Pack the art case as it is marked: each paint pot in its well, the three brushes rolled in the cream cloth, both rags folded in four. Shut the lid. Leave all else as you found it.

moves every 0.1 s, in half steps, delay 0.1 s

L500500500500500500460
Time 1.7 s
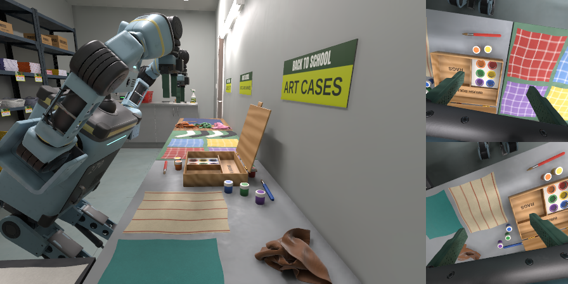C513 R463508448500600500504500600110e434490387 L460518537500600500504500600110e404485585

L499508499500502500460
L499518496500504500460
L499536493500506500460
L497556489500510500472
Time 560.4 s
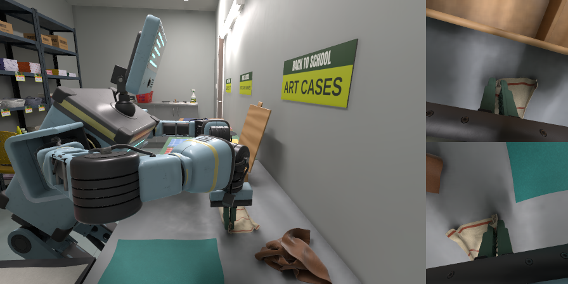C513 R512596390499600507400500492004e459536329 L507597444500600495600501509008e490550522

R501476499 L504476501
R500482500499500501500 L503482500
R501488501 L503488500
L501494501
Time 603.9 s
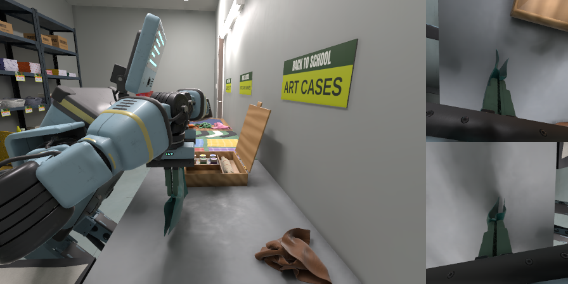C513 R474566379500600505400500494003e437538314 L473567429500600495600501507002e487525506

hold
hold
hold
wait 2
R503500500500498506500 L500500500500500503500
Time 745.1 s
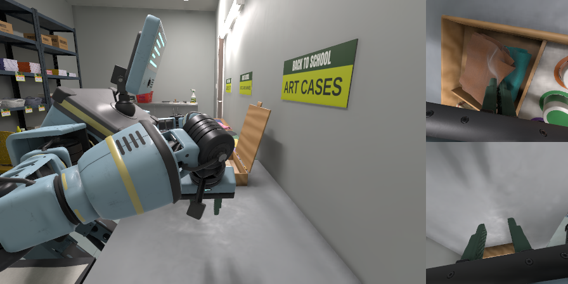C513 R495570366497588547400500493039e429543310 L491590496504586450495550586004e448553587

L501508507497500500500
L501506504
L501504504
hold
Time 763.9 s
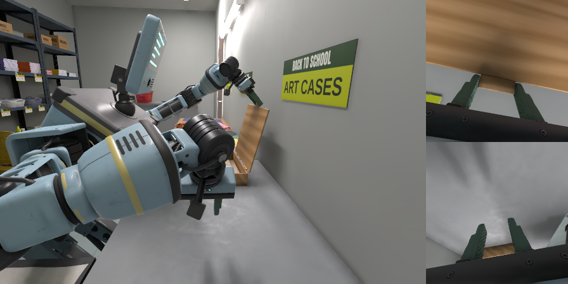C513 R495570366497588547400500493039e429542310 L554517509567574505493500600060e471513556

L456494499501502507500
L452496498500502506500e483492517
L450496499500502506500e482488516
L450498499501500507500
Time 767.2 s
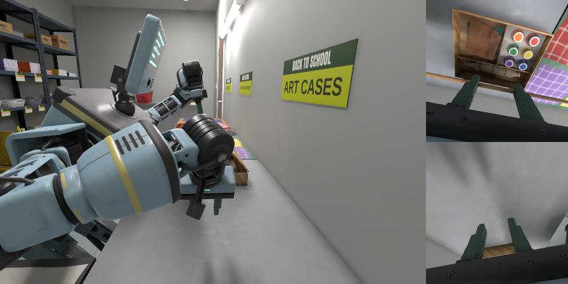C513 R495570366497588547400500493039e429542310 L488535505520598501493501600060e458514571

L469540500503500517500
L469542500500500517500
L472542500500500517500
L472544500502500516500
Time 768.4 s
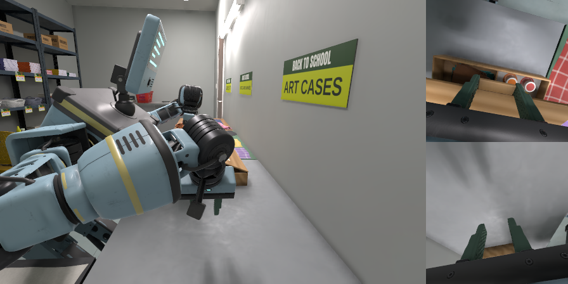C513 R495570366497588547400500493039e429542310 L470562504486599499494500600060e459526577

L486544500502500513500
L489540500500500511500
L490536499502500510500
L492532500500500508500
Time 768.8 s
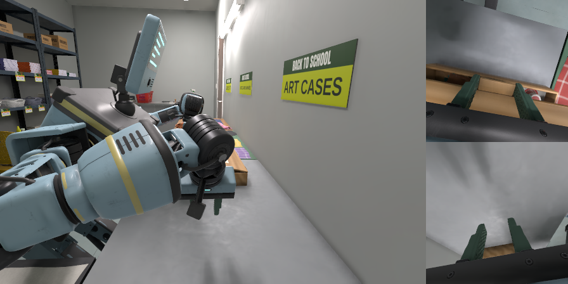C513 R495570366497588547400500493039e429542310 L466572504477597499494500600060e459532578

L494528500500500508500
L494526500
L494524500500500506500e500504500
L496520499500500506500
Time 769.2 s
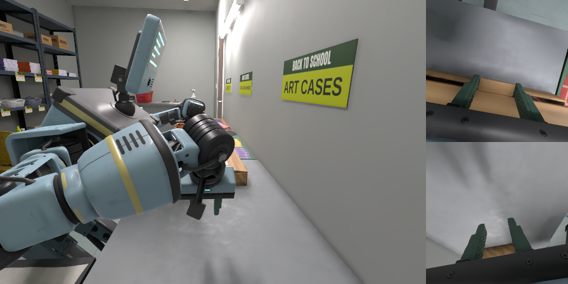C513 R495570366497588547400500493039e429542310 L465578504472596499493500600060e460535578

L497518500500500506500
L497516500501500504500
L497514500501500504500
L497512500501500504500
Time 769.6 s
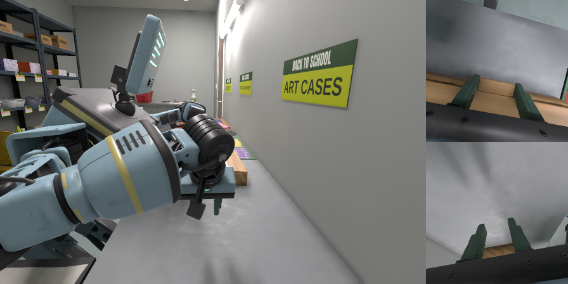C513 R495570366497588547400500493039e429542310 L465582504469595498493500600060e460537579

L497510500
L497506500
L499504499500500503500
hold
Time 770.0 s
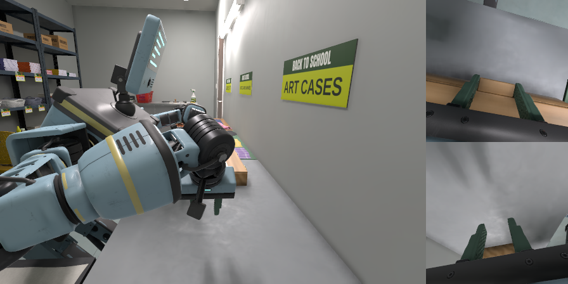C513 R495570366497588547400500493039e429542310 L464585504468595498493500600060e460538579

hold
hold
L499500499
L499502499
L499504499
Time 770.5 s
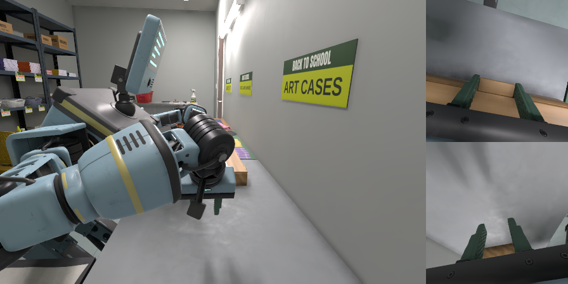C513 R495570366497588547400500493039e429542310 L464585504467594498493500600060e460538579

L499504499
L499504499
L500504500
L500500500
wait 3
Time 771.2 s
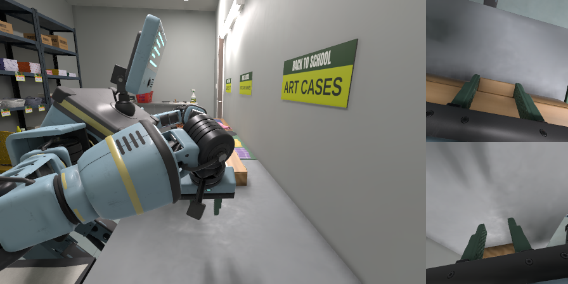C513 R495570366497588547400500493039e429542310 L464586504467594498493500600060e460538579

hold
hold
L500500500500500500522
hold
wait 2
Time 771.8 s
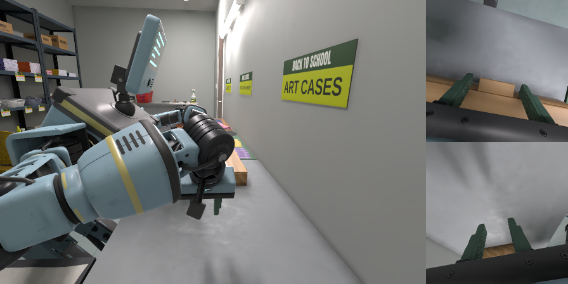C513 R495570366497588547400500493039e429542310 L464586504467594498493500600082e460538579

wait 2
L499498499
L499494499
L500488500
L501484501
L503478500
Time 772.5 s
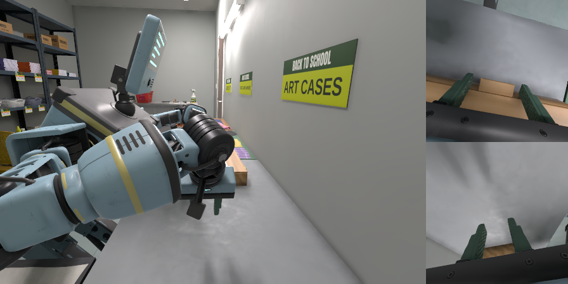C513 R495570366497588547400500493039e429542310 L464584504467594498493500600082e460538578

L506472500
L509466503
L511462508501500499500
L514460520501500496500
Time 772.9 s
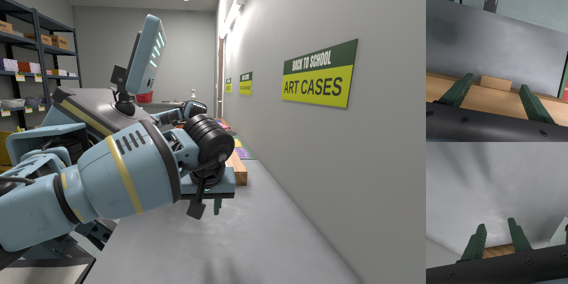C513 R495570366497588547400500493039e429542310 L465578504467594498493500600082e460536578

L519460532501500496500
L522460544501500493500
L525458549500500492500
L526458553500500489500
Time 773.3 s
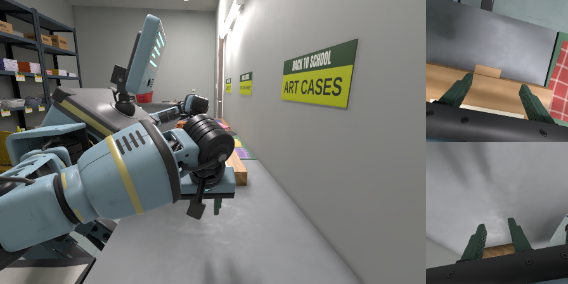C513 R495570366497588547400500493039e429542310 L469569511471596499493499600082e456533581

L525458555501500490500
L525460555501500490500
L526462553501500490500e469492517
L523466556498500490500e465494519
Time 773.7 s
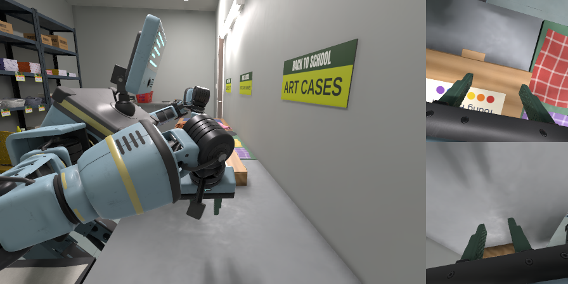C513 R495570366497588547400500493039e429542310 L475560523478598499493500600082e449532585

L522470561497500489500e458492520
L522480563494500489500e449494523
L519486563493500487500e451504522
L521488565493500487500e455512520
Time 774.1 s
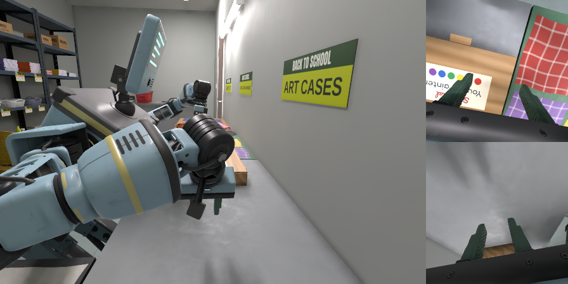C513 R495570366497588547400500493039e429542310 L480554536486599496493503600082e440531590

L521488565493500487500e458510517
L519488563491498489500
L518488559491498489500
L513492544494500492500
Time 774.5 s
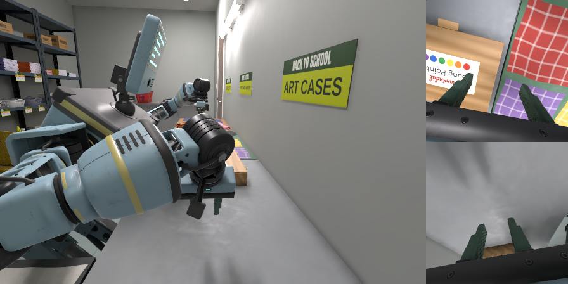C513 R495570366497588547400500493039e429542310 L484551551496599489493510599082e430533594

L509494528497500494500
L504498513
hold
hold
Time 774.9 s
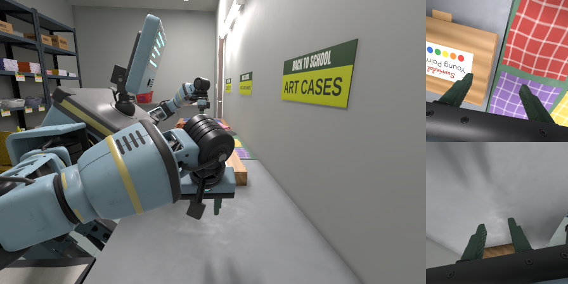C513 R495570366497588547400500493039e429542310 L486550558500599486493514599082e428536595

hold
hold
hold
hold
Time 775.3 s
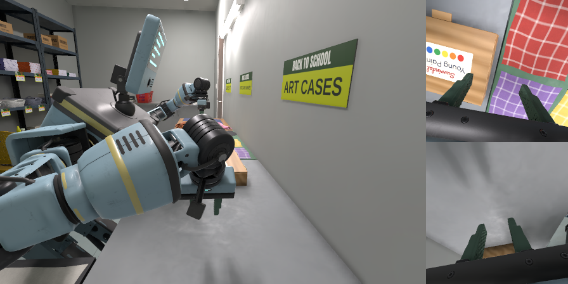C513 R495570366497588547400500493039e429542310 L486550558500599487493513599082e428536595

hold
hold
hold
hold
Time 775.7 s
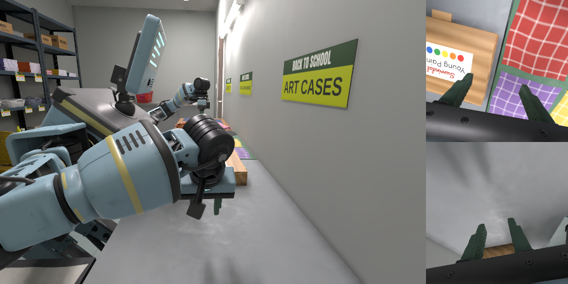C513 R495570366497588547400500493039e429542310 L486550558500599487493513599082e428536595

done
